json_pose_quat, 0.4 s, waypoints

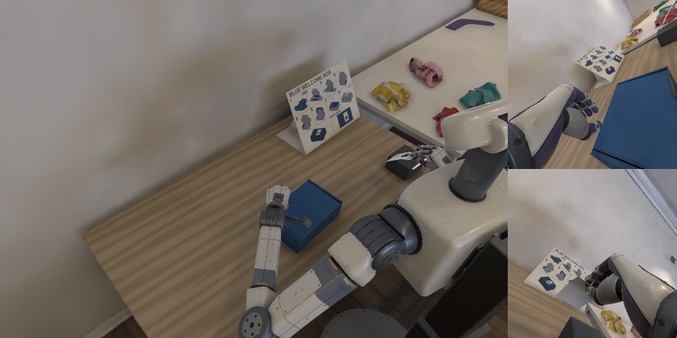R 413 -339 187, 86 19 -47, 46 10 88, 0, tips 15 40 124, 21 51 125, 4 50 126, -12 44 121, -27 49 109. L 472 209 142, 37 -28 -89, -70 55 -47, 16, tips 15 -31 124, 21 -62 126, 4 -63 125, -12 -63 122, -27 -65 109. Base. Camera -219 686 1169, 62 -32 -72, -45 -89 1
{"right": {"position": [0.413, -0.339, 0.187], "rotation": [0.322, 0.536, 0.670, 0.400], "gripper": 0.000, "thumb": [0.015, 0.040, 0.124], "index": [0.021, 0.051, 0.125], "middle": [0.004, 0.050, 0.126], "ring": [-0.012, 0.044, 0.121], "little": [-0.027, 0.049, 0.109]}, "left": {"position": [0.472, 0.209, 0.142], "rotation": [0.107, -0.424, 0.873, -0.215], "gripper": 0.016, "thumb": [0.015, -0.031, 0.124], "index": [0.021, -0.062, 0.126], "middle": [0.004, -0.063, 0.125], "ring": [-0.012, -0.063, 0.122], "little": [-0.027, -0.065, 0.109]}, "base": [0.000, 0.000, 0.000]}

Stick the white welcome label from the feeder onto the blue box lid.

{"right": {"position": [0.420, -0.238, 0.192], "rotation": [0.317, 0.528, 0.676, 0.405], "thumb": [0.016, 0.054, 0.118], "index": [0.020, 0.043, 0.122], "middle": [0.005, 0.045, 0.123], "ring": [-0.012, 0.044, 0.120]}, "left": {"gripper": 0.017, "thumb": [0.015, -0.031, 0.125]}}
